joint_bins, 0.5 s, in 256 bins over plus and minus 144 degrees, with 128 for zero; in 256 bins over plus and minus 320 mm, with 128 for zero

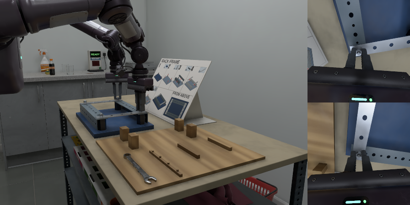R joints 103 3 -113 69 -74 20 143, 545 -3 84, 0 -1 -100, -24 97 -1, 13. L joints -58 146 37 89 -56 27 -145, 546 277 84, 0 0 -100, -96 28 0, 13. Torso joints 722. Base. Camera 149 -899 309, 44 87 -20, 89 -45 -1

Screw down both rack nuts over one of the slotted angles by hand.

128 128 128 128 128 128 128 64 128 128 128 128 128 128 128 64 128 128 128 128
